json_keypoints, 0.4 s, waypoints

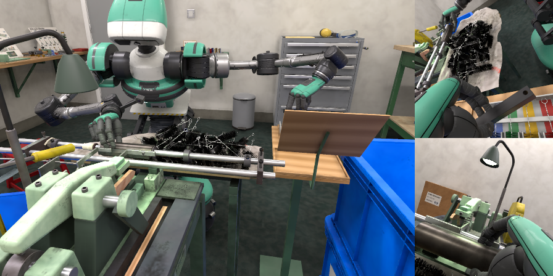R 640 36 765, 60 37 -71, 78 -8 62, 42, tips 15 20 124, 24 73 125, 7 80 125, -10 41 61, -21 40 55. L 375 599 792, -1 0 -100, -34 94 0, 13, tips 15 -34 123, 23 -62 125, 6 -62 125, -10 -43 56, -22 -42 51. Base. Camera 1318 376 1092, -92 -10 -39, -10 99 -1
{"right": {"points": [567.7, -8.1, 850.2, 616.3, 38.5, 746.1, 664.1, 33.7, 784.6], "thumb": [15.3, 19.9, 123.9], "index": [23.6, 73.4, 125.0], "middle": [6.8, 79.5, 124.6], "ring": [-9.7, 41.1, 60.9], "little": [-21.4, 40.2, 55.3]}, "left": {"points": [375.8, 599.2, 911.7, 369.6, 614.6, 791.8, 380.5, 583.9, 791.7], "thumb": [15.1, -34.2, 123.4], "index": [23.4, -61.5, 124.8], "middle": [6.0, -62.0, 124.7], "ring": [-10.0, -42.5, 56.1], "little": [-22.0, -41.7, 51.0]}, "base": [0.0, 0.0, 0.000]}

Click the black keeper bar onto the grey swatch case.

{"right": {"points": [570.1, -8.6, 847.6, 623.4, 37.2, 747.6, 660.0, 33.6, 776.4], "thumb": [16.1, 25.6, 123.1], "index": [23.1, 71.0, 124.3], "middle": [6.6, 76.7, 124.5], "ring": [-9.8, 41.2, 61.0], "little": [-21.0, 40.2, 55.3]}, "left": {"points": [354.7, 595.3, 903.9, 353.4, 605.4, 783.9, 354.3, 585.4, 783.9], "thumb": [17.1, -54.7, 115.8], "index": [21.9, -50.9, 120.9], "middle": [5.7, -52.7, 120.6], "ring": [-10.0, -42.1, 56.2], "little": [-21.4, -41.2, 51.1]}, "base": [0.0, 0.1, 0.000]}
